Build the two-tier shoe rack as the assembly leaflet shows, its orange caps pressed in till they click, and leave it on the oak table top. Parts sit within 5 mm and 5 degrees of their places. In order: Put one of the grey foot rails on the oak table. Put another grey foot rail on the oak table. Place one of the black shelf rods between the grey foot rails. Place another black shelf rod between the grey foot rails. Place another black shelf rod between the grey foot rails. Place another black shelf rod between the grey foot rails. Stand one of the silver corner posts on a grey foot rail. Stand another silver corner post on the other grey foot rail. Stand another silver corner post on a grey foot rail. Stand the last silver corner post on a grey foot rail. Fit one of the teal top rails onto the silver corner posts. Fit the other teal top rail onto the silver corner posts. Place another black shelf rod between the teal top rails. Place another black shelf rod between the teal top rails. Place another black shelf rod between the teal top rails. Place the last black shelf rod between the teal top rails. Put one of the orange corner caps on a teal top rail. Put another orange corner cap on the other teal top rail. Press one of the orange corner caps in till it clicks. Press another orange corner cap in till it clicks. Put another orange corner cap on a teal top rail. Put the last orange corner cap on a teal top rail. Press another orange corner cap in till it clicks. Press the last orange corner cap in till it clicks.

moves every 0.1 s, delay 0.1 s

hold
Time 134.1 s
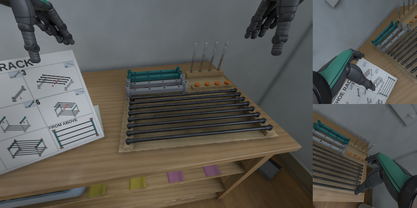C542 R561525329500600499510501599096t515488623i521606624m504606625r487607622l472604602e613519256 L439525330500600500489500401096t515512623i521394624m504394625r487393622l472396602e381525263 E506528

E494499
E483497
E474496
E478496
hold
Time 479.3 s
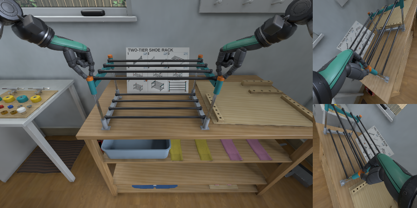C536 R561548359493600506437491577000t515536624i516558626m506544574r490540566l478539559e607547275 L439546360509599506435510425000t515463624i516441626m506456574r490460566l478461559e396552279 E500527

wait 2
Lt500502501
Lt501497499i501505498m500500499
Lt501491497i502511496m500500497r500499498l501500498
Rt500497501i500502500 L499518506t501487496i502514495m500500498r500500498
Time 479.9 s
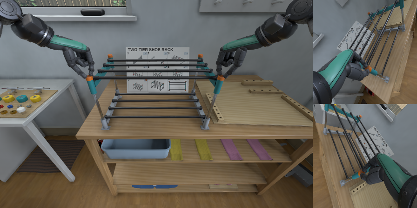C536 R561547359493600506437491577000t515536624i516558626m506544574r490540566l478539559e607547275 L439546360509599506435510425000t515464624i516442625m506456574r490460566l478461559e396552279 E500527

R500511505t500490501i499508500 L499510506496500502500t501492498i502510497m500501498r500500498
R500500505496500498500t500482500i499516499 L500500506495500502500t500504500i500498499m500500501r500500501l500500501
R500489504496500498500t500479500i499518499 L501489504496500502500t500513501i499488500m500500502r500500502
R500477499497500498500t500491500i499516500 L501478499497500502500t500515501i499486501l500500502
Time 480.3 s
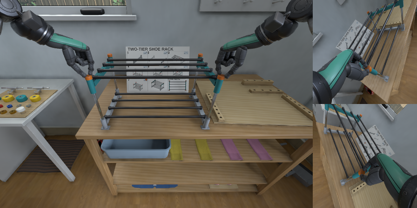C536 R561547358494600504437493577011t515528625i515564625m506544574r490540566l478539559e606545275 L439546359507600503435507424000t515464624i516442625m506457572r490460564l479461558e397550279 E500527

R503471485499502499500t499500500i500502501 L497472486500498501500r500500501
R509473472501503500500t500504500i500496501 L494473474502497501500t500505500
R514477465502504500500 L490477466502496500500
R516480463502504500500i500497500e523495474 L490479464502495500500e479496480
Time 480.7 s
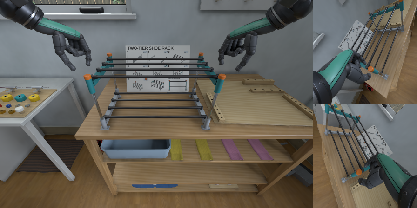C537 R562537353496600502439496579024t515520624i515575625m506544574r490540566l478539559e607541274 L438536354505600502436505423021t515478624i515428626m506456574r490460566l479461560e396545278 E500527

R513484469502504501500 L491484469502496500500
R510488476501503501500 L493488476502497500500
R505494486500502500500 L496494487
L498498496
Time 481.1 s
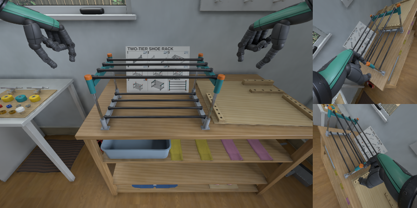C536 R568530340495600506443493582021t515522624i515572625m506543574r490540566l478539559e615540265 L434529342505600507441508420021t515478624i515428626m506456574r490460566l479461560e389545271 E500527

hold
hold
hold
hold
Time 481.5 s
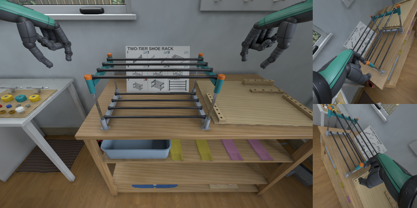C536 R568530338496600505444493583021t515522624i515572625m506543574r490540566l478539559e615540264 L434528340505600506441508419021t515478624i515428626m506456574r490460566l479461560e388544270 E500527

hold
hold
hold
hold
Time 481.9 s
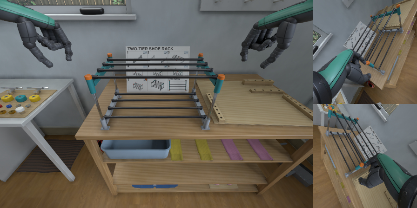C536 R568530339496600505444493582021t515522624i515572625m506543574r490540566l478539559e615540264 L434528340505600506441508419021t515478624i515428626m506456574r490460566l479461560e388544271 E500527

hold
hold
hold
hold
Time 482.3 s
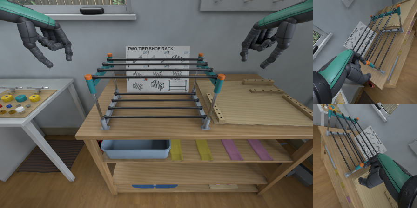C536 R568530339496600505444493582021t515522624i515572625m506543574r490540566l478539559e615540264 L434528340505600506441508419021t515478624i515428626m506456574r490460566l479461560e388544271 E500527

hold
hold
hold
hold
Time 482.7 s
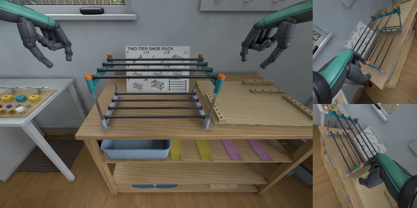C536 R568530339496600505444493582021t515522624i515572625m506543574r490540566l478539559e615540264 L434528340505600506441508419021t515478624i515428626m506456574r490460566l479461560e388544271 E500527

done
